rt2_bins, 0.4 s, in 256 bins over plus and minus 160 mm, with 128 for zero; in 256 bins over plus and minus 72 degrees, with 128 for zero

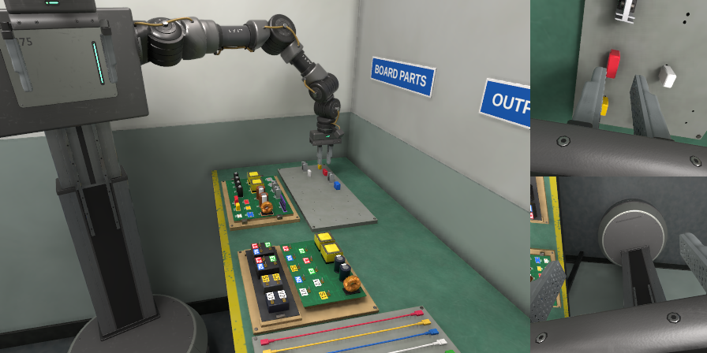R 457 9 488, 0 0 -100, 0 -100 0, 110. L 142 790 64, 0 -1 -100, -32 -95 1, 25. Base. Camera 1093 0 564, -79 44 -42, 50 87 -3

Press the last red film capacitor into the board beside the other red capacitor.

0 128 128 128 128 128 128 0 127 132 116 128 128 128 197 128 128 128
